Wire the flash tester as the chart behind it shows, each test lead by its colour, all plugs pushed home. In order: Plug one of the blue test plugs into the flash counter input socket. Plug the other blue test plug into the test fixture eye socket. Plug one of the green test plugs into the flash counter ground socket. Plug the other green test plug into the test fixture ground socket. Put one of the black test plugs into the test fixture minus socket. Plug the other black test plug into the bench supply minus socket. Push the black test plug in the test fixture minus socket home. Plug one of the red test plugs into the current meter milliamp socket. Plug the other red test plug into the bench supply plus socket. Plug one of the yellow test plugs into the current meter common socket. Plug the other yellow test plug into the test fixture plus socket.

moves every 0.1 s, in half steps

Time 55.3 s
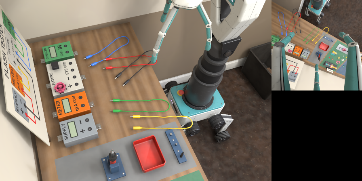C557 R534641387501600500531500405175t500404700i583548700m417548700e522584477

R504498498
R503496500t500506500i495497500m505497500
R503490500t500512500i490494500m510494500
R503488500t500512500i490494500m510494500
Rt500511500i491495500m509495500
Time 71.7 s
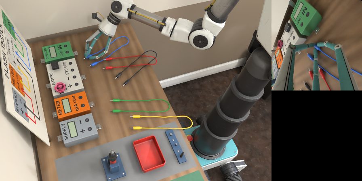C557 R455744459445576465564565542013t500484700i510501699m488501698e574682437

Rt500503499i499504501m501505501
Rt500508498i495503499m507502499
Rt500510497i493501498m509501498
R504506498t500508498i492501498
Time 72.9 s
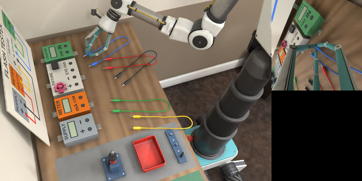C557 R455738459446577465564564542008t500490698i510502698m489503698e574682437

hold
Rm509498497
Rt500501500m510497497
R500484500499502502500t499500500i490498497
R494458501499508504500
R478438509497514508500
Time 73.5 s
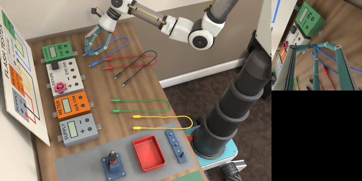C557 R455736459445576466564565540008t500490698i509502699m489503699e574682436

R458434519495522514500m509498497
R438450529494526515500
R424476531492528517500m510498497
R429504525493522512500
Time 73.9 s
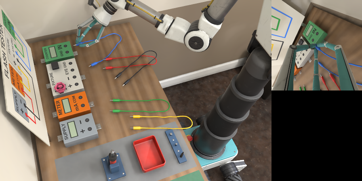C557 R444726464434570472564572528008t500490698i509502699m489503699e568680433

R446528512
R467534500499506504500i490499497
R487532498
R498520496
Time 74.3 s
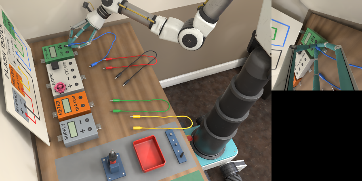C557 R435732465430567474563574523008t500490698i509503699m489503699e563678433

hold
Rm510499497
Ri490500497m510500497
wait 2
R506508499t500501500i495500499m505500499
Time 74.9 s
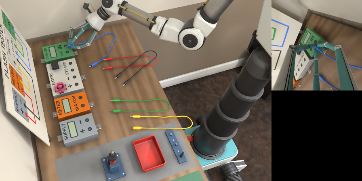C557 R435733465429566475562575523008t500489698i509502698m489502698e563678433

R510510500t500501500i500500501m500500501
R513512500t500499500i501501500m499501500
R516514499t500499500i501503500m499503500
Rt500499499i502504500m498504500e507504510
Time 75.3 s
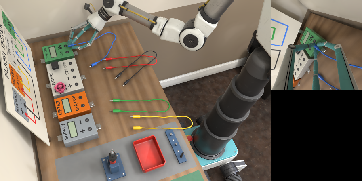C557 R436734466429566475562575523014t500483699i511502699m487502698e564679433

Rt500503499i496502500m504503500
Rt500510498i490498498m510499498
Rt500510498
hold
Rt500511497i492496496m507496497
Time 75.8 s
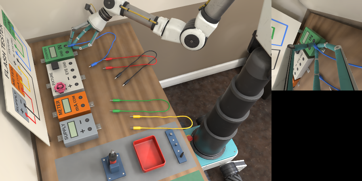C557 R437734466429566475562575523012t500482700i508504699m491505698e565679434

R505498496t500512497i491495496m509495497
R507490498t500513496i489494495m510494496
R507482498t500513496i488493495m512493495
R505478496502498497500t500513496i487491494m513492494
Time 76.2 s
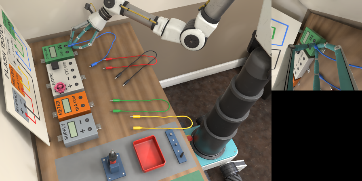C557 R437733466430566475562575523009t500486698i507504698m491505698e565679433

R502472497512492497500i485490493m515491493
R498466496525486494500t500512496i483490492m517490492
R495468496538476489500t500513495i482489491m518490492
R492470494549470484500
